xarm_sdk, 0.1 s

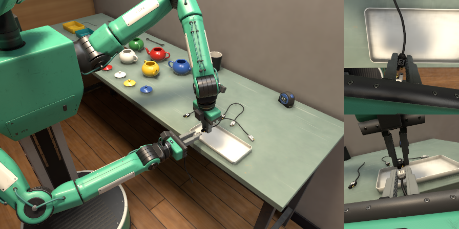R 474 417 60, 17 98 1, 99 -17 -1, 16. L 483 479 68, 1 14 -99, 98 -18 -1, 16. Camera 956 -152 759, -57 53 -63, 68 73 0
right.set_servo_cartesian([473.8, 417.4, 60.1, -30.2, -89.2, -69.7])
right.set_gripper_position(123)
left.set_servo_cartesian([483.4, 479.4, 68.4, -179.4, -8.0, 79.8])
left.set_gripper_position(124)

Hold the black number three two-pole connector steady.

right.set_servo_cartesian([474.0, 417.5, 60.2, -30.0, -89.2, -69.9])
right.set_gripper_position(0)
left.set_servo_cartesian([482.5, 475.4, 69.0, -179.4, -7.9, 79.7])
left.set_gripper_position(0)
